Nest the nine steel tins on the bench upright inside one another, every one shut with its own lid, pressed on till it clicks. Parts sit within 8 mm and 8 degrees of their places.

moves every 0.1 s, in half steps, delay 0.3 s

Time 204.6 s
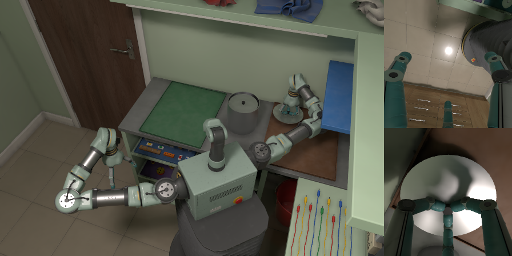C547 R628829580499600500480500402012t500486631i512507631m488507631e643776511 L406802461500600500591500541142t500582647i571459647m429459647e377766401

R386478539
R408448539e441468563
R432414535
R456384532
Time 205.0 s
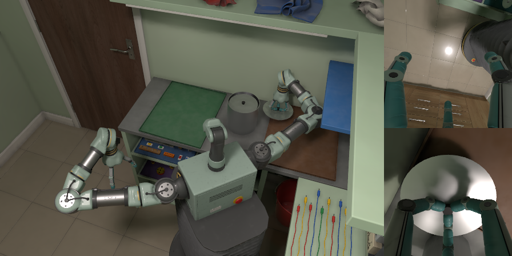C547 R612826584500600500480500402012t500486631i512507631m488507631e637774519 L405802461500600500591500541142t500582647i571459647m429459647e377766401

R474364524
R484354518
R486348508
R482348498
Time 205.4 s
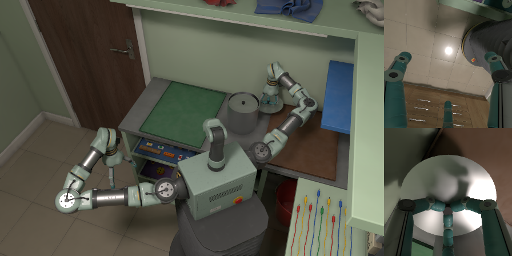C547 R599816591500600500480500402012t500486631i512507631m488507631e629768527 L405802461500600500591500541142t500582647i571459647m429459647e377766401

R472360484t500513491m516489487e460408502
R458380470e468418494
R438414451e482436488
R419450435e492462490
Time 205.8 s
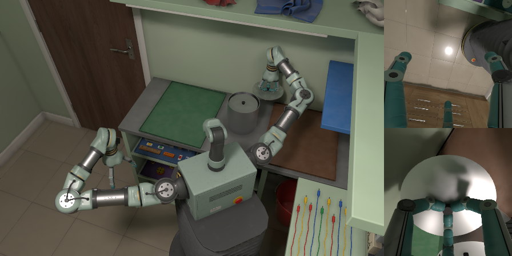C547 R597794593499600500480500402012t500486631i512507631m488507631e622756531 L405802461500600500591500541142t500582647i571459647m429459647e377766401

R403484425
R393512417
R389532415
R391544415
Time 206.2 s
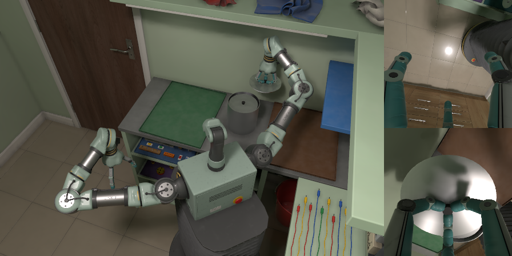C547 R588778587500600500480500402012t500486631i512507631m488507631e619745529 L405802461500600500591500541142t500582647i571459647m429459647e377766401

R403548423
R421542435
R444530453
R468516472
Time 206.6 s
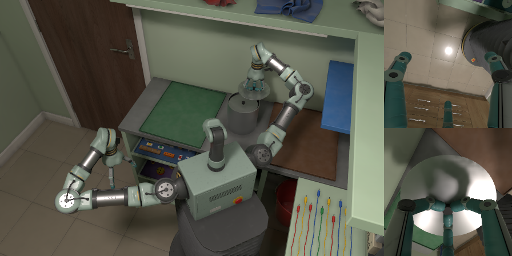C547 R571782575500600500481500402012t500486631i512507631m488507631e619748530 L405802461500600500591500541142t500582647i571459647m429459647e377766401

hold
Ri485489488m515488487
hold
hold
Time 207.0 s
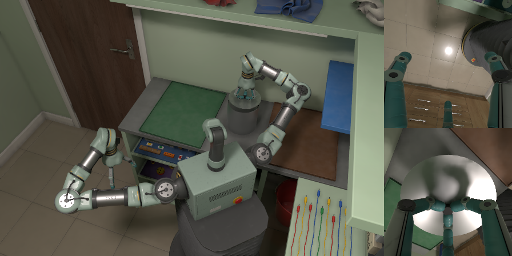C547 R561788567500600500480500402012t500486631i512507631m488507631e618752533 L405802461500600500591500541142t500582647i571459647m429459647e377766401

R502510500
R502524500
R504534500
R502536498
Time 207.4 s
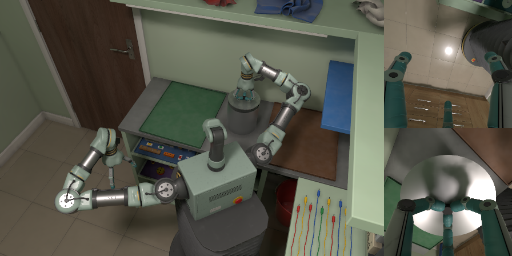C547 R560788566500600500480500402012t500485631i512507631m488507631e618752533 L405802461500600500591500541142t500582647i571459647m429459647e377766401

R502532498
R500530498
R500524498
hold
